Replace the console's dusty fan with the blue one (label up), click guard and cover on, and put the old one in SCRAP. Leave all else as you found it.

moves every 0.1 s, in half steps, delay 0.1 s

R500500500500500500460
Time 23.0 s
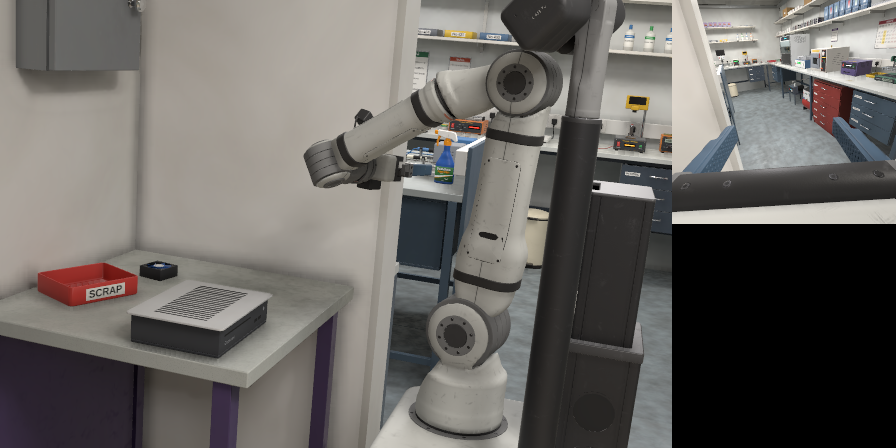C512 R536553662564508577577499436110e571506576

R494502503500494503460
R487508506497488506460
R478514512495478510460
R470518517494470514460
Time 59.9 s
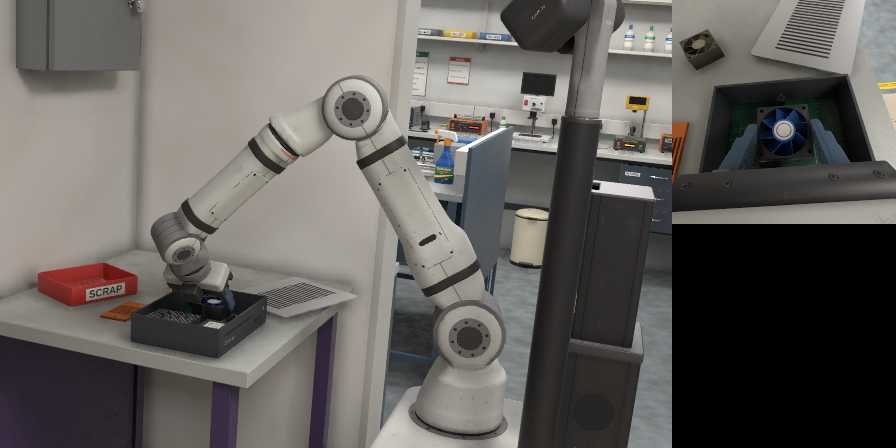C512 R451623636521570569596500471059e508521588

R500506500
R500506500
R500500500
hold
hold
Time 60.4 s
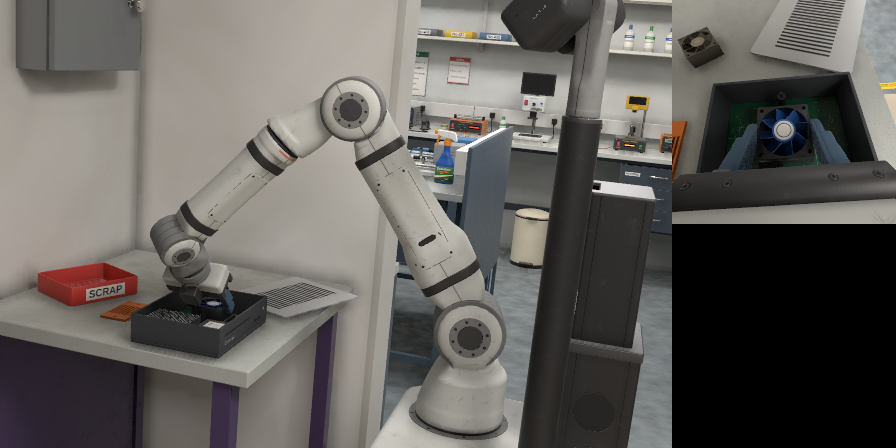C512 R451623636521570568596500471059e507521588

hold
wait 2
R500500500500500500519
hold
hold
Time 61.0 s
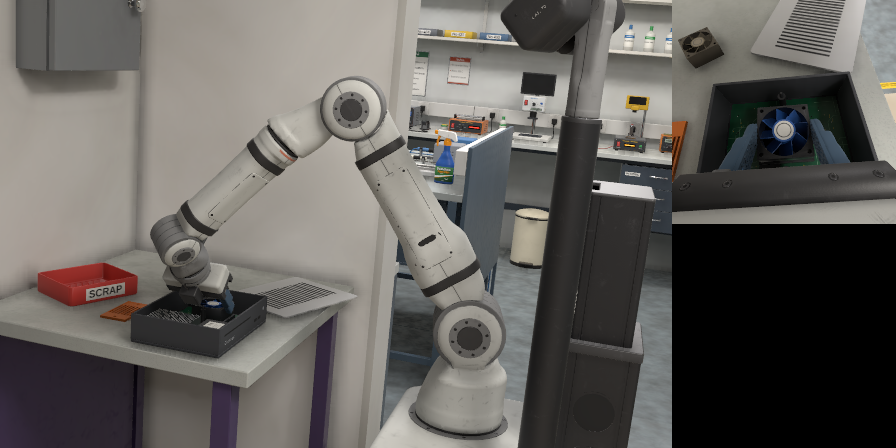C512 R451623636521570568596500471063e507521588

hold
hold
hold
R498488491
R493466477
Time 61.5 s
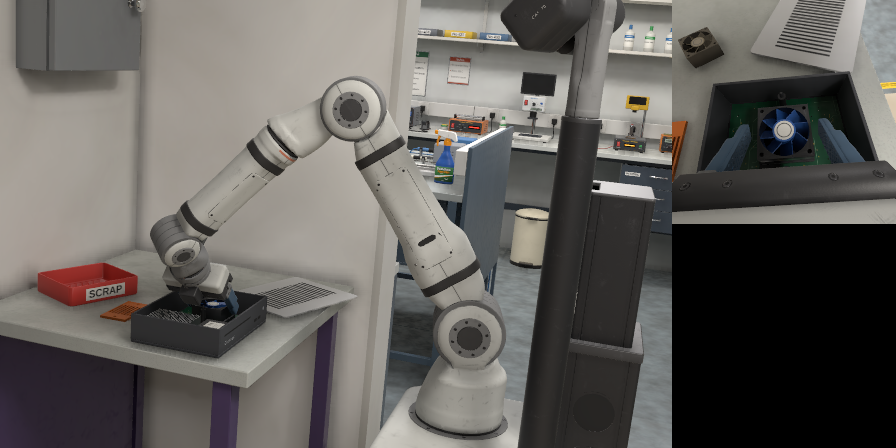C512 R451623636521570568596500471078e507521588

R472446469500500500492
R445438472499500501500
R417448486
R399466503497500500500
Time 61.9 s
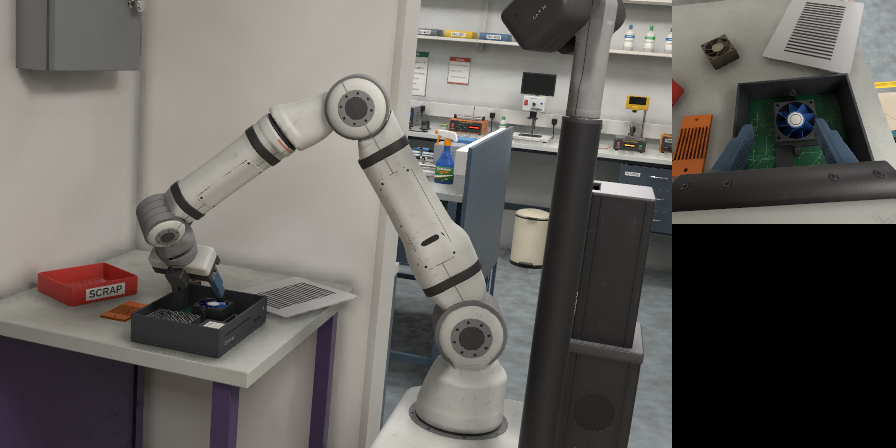C512 R443613631521570568596500471070e509520586

R389488512497500500500
R385506516
R389516518499500501500
R399526517
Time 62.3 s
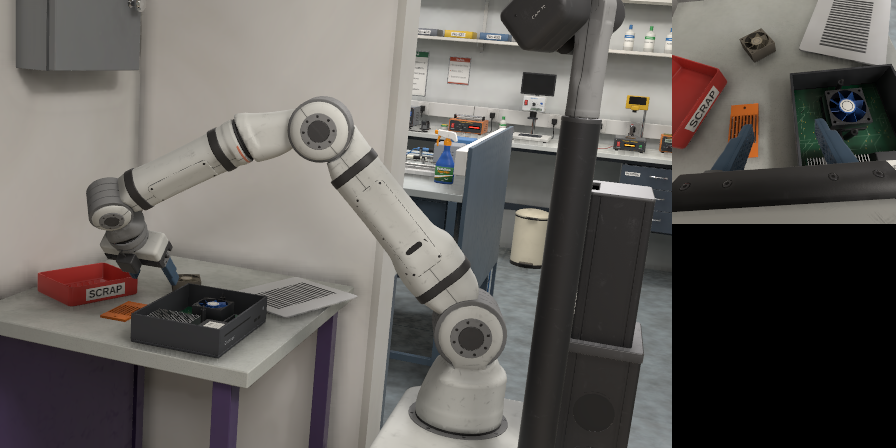C512 R420611633521572567596500470070e495530587

R416528515499500501500
R439526510499498501500
R463516507
hold
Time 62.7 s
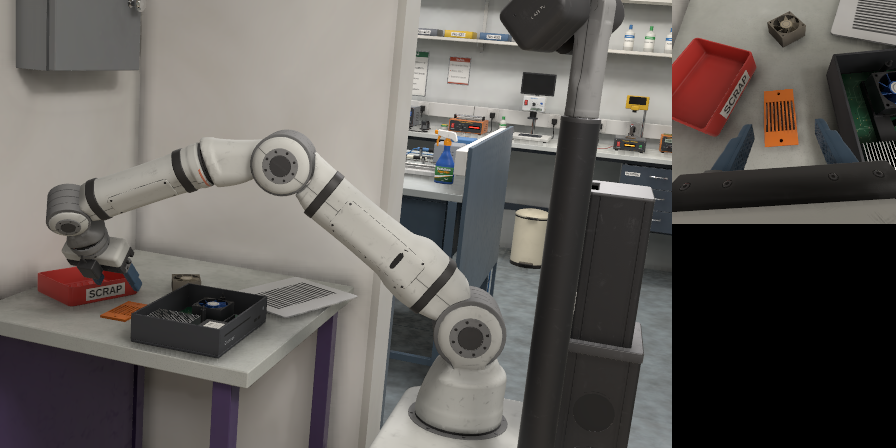C512 R405616635521573566596499471070e482545589

hold
hold
R500500500
hold
R503508506
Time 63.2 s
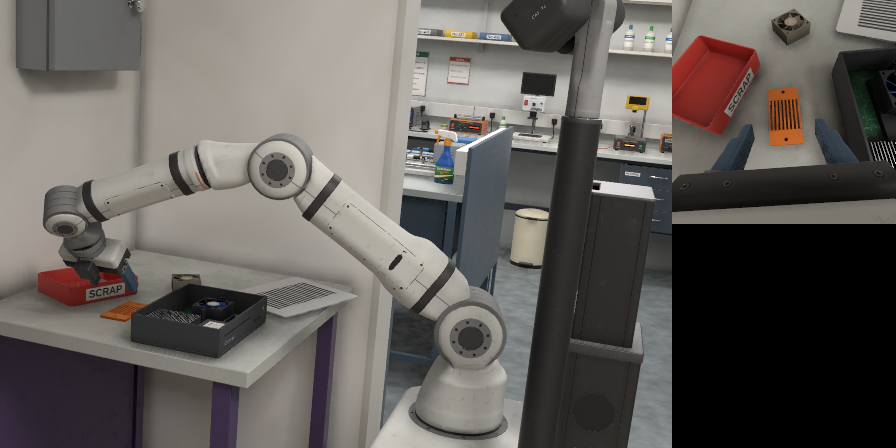C512 R404616635520573566596500471070e480546589

R506522516
R509538527
R511550536
R511550536
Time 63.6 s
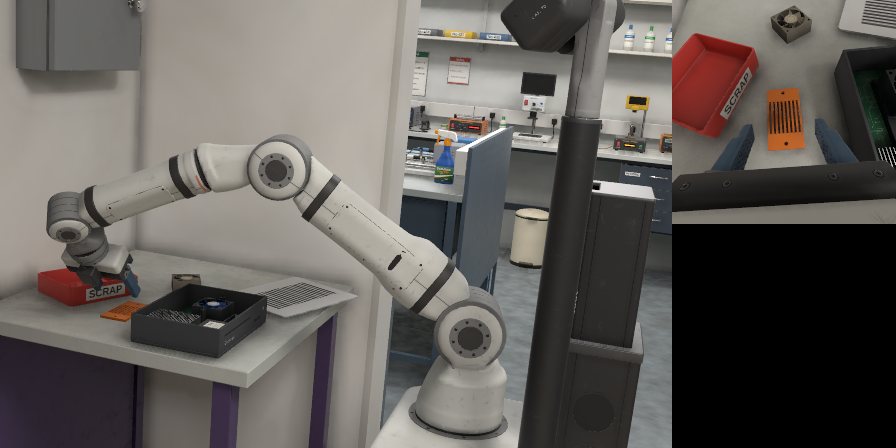C512 R405621638520573566596500471070e480547591

R510544534
R509534527
R507526523
R506516516
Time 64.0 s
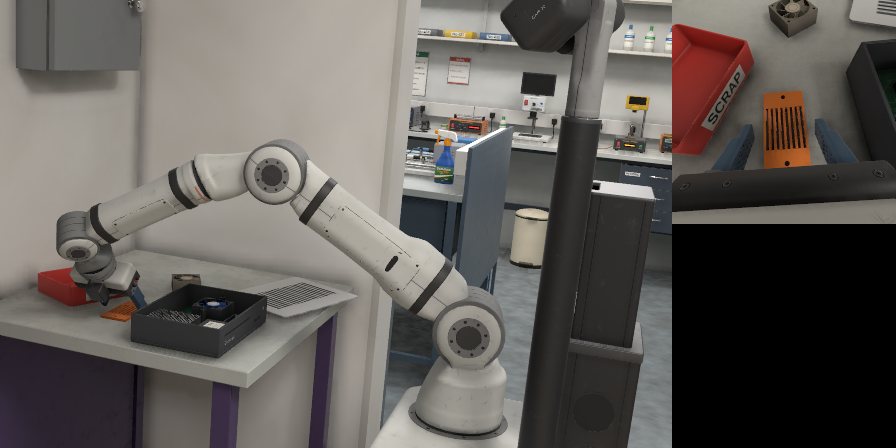C512 R406630645520573566596500471070e479550594

hold
R503504503500500500460
R501504504500500500460
R501504504500500500460
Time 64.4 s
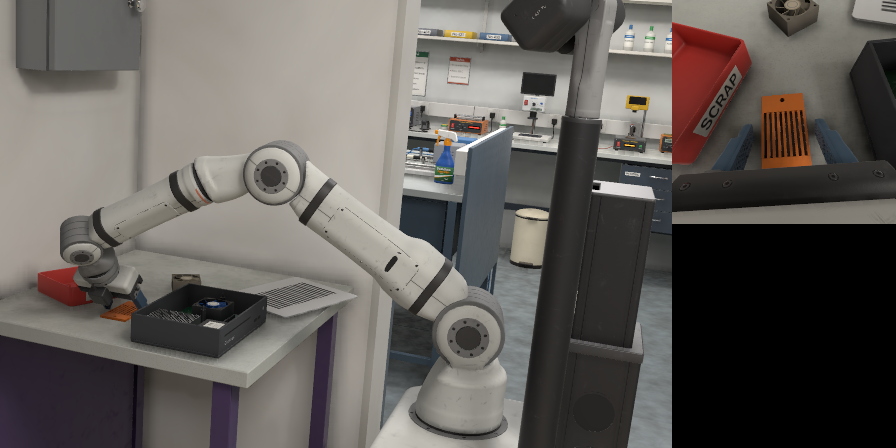C512 R407631646520573566596500471070e479550595

R498504504501500501460
R499504501500500500460
R500504500500500500490
R500500500500500500490
R500482500501500501490
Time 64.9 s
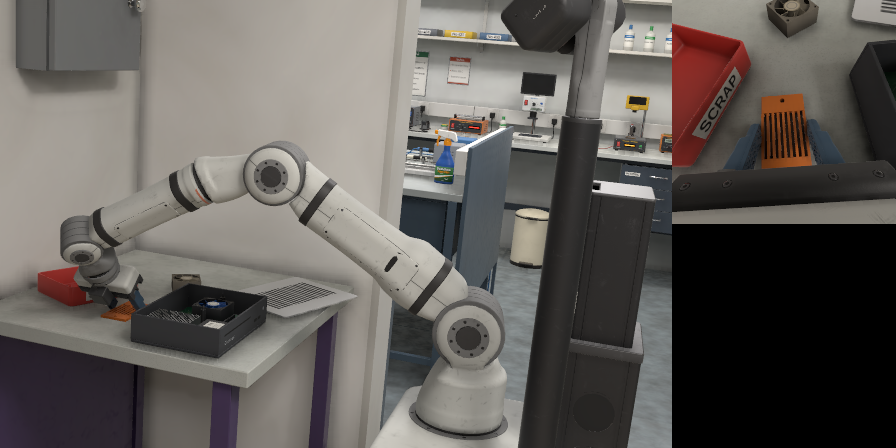C512 R407631647521573566596500470053e479550596

R500462500
R501452499
R499460499
R500478500
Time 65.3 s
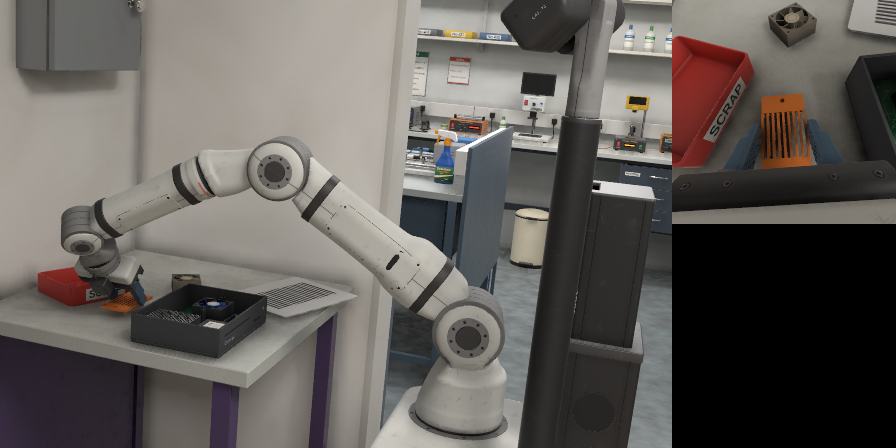C512 R407626647520572566596501470053e480548595

hold
hold
hold
R514482495
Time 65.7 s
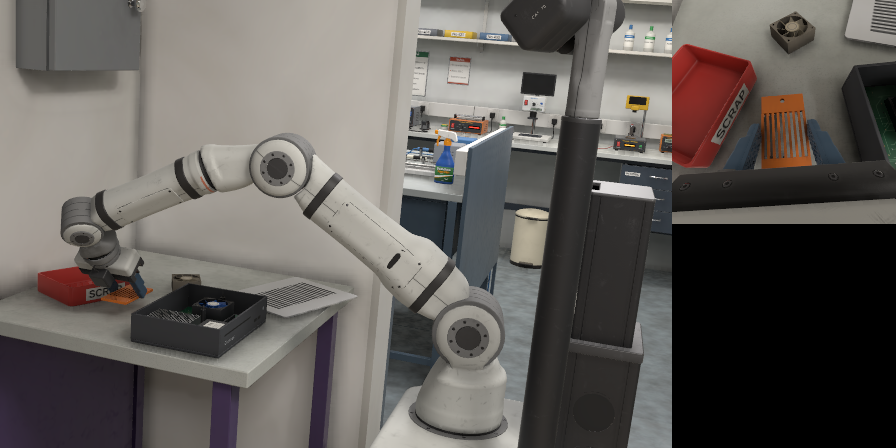C512 R407623647520572566596500470053e481547595

R530464491
R550444487
R564440484
R577440481499500499500
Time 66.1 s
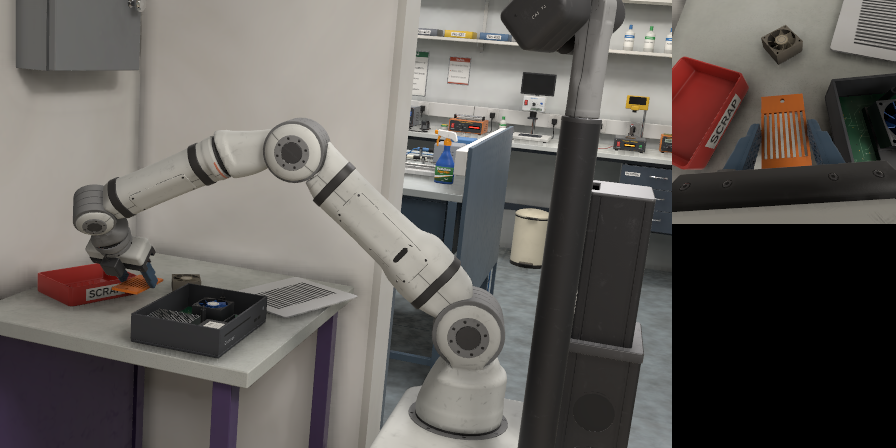C512 R414615645520572566596501471053e486540594

R589446478
R595460476
R597478476
R597500476
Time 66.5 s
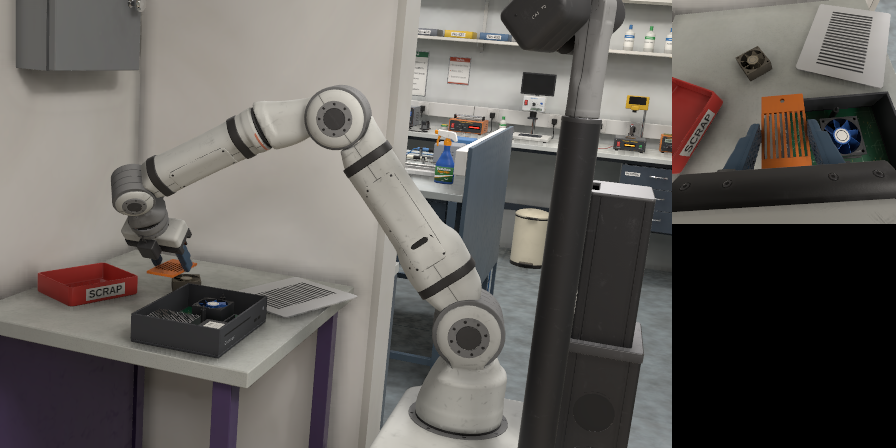C512 R432606641520573566596500471053e502525591

R593518477
R572536483
R546546488
R522548494
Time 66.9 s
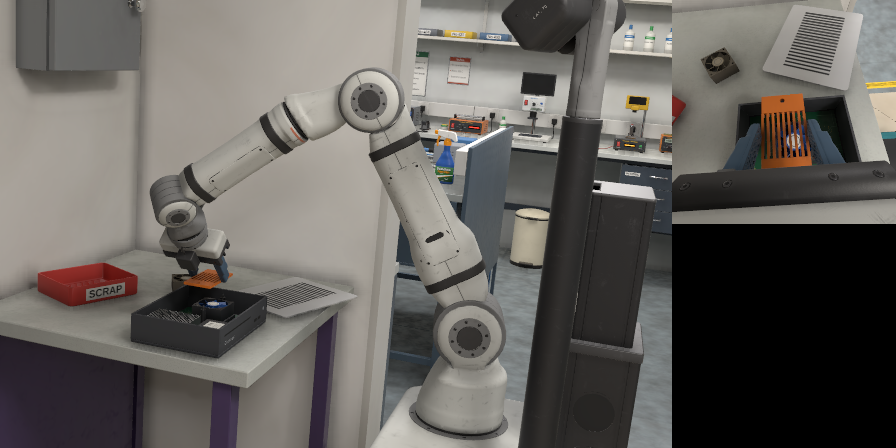C512 R449610637520572566596500471053e514517588

R509538498
R501522499
hold
hold
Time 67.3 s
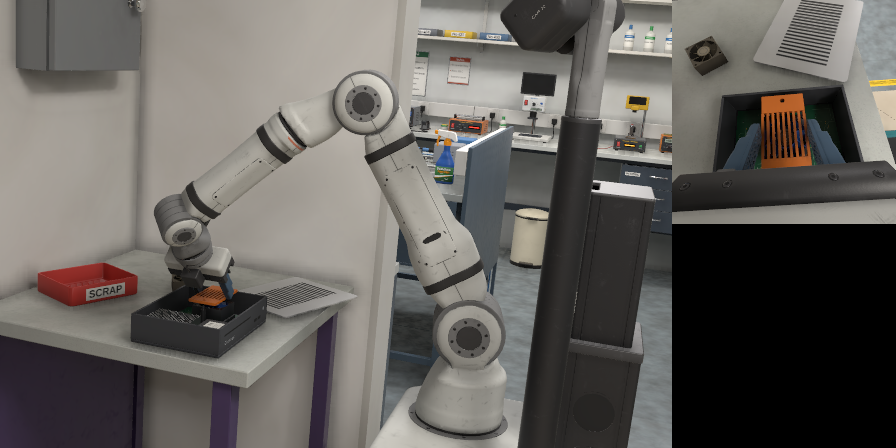C512 R451617637520572566596500470053e512518589

hold
R500502500
R500506500
R501510501
R501512501
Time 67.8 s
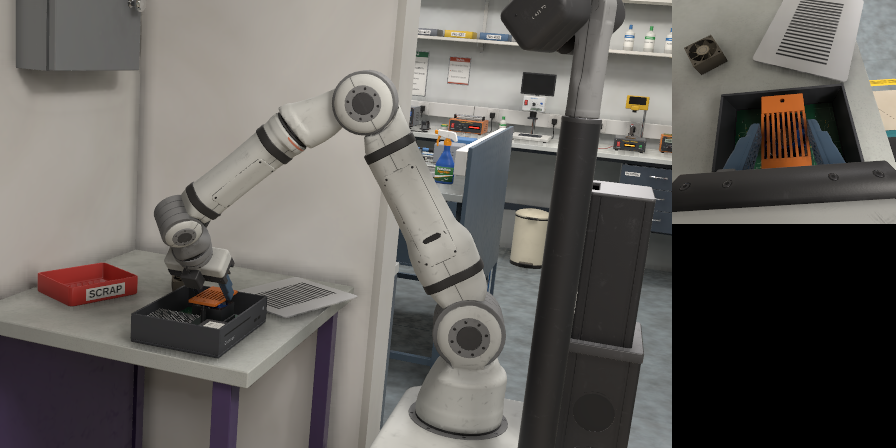C512 R451617636520573566596500470053e512518589

R500512500
R500512500
R500512500
R500514500
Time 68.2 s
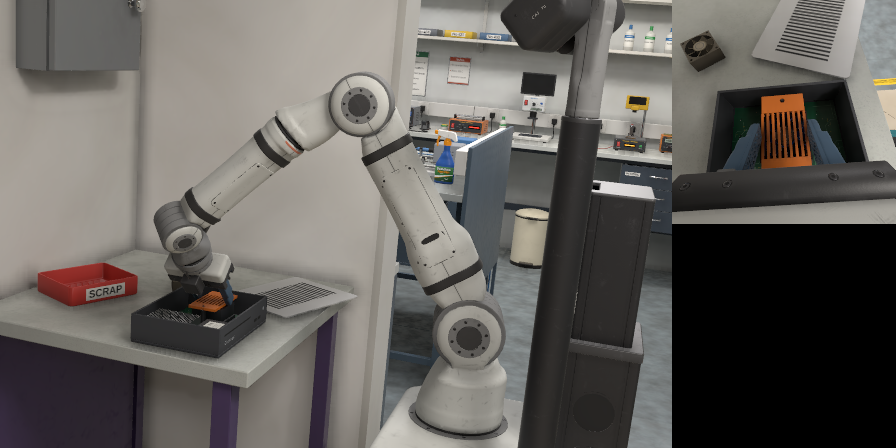C512 R451620637521572566596500471053e510519589

R500518500
R500522500
R500528500
R499500501500500500500
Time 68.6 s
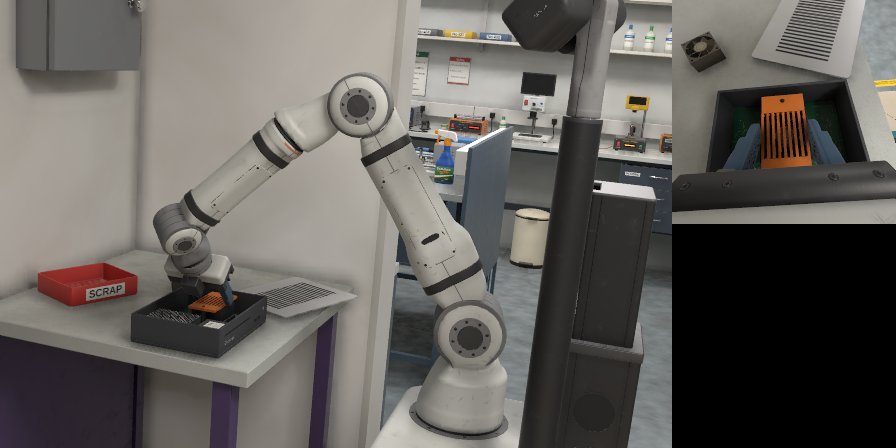C512 R451620637521572567596500470053e510519589

R500500500497500500500
hold
hold
hold
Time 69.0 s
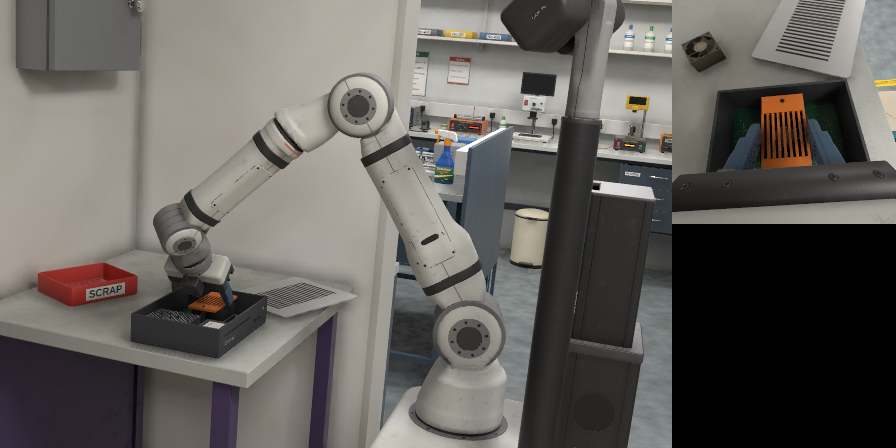C512 R451620637520572567596500470053e510519589

hold
R500502500497500500517
hold
hold
hold
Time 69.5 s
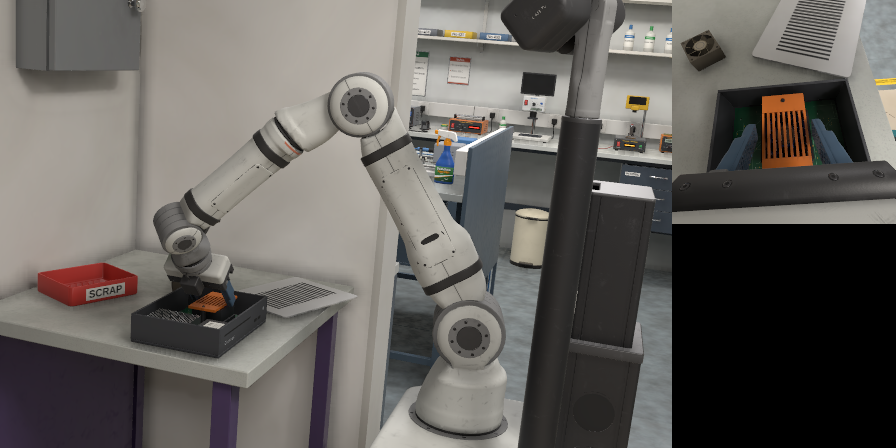C512 R451620637520572566596500471067e510519589

R500494497
R496474484
R497456476500496503460
R509450486498488510460
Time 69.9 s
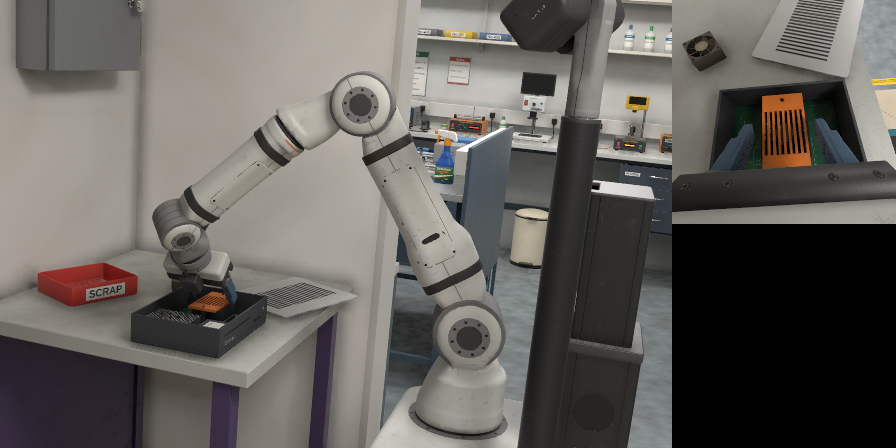C512 R450617635520573566596500471070e511519588

R528460507496478517460
R543478529493474522460
R550494543492472524466
R556504552492472527500
